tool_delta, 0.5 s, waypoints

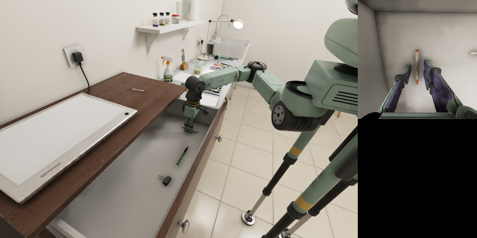R 85 545 677, 0 100 0, -42 0 -91, 30. Camera 566, 3 59 81, 100 -4 0

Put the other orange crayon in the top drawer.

R500500366501500564500
